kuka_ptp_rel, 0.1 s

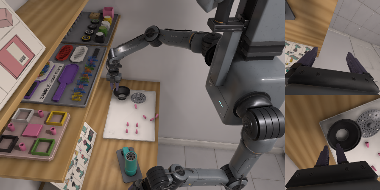R joints 79 46 -126 46 -50 22 29, 520 -559 101, -1 0 -100, -95 32 0, 26. L joints -5 0 5 120 8 -86 -13, 479 301 204, 48 6 -88, -2 100 6, 94. Torso joints 723. Base. Camera 515 698 1175, -11 -73 -67, -99 12 4

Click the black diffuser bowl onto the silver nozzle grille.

R: PTP_REL {A1 -1.52, A2 -1.05, A3 -0.29, A4 -3.12, A5 1.12, A6 2.07, A7 -0.46}
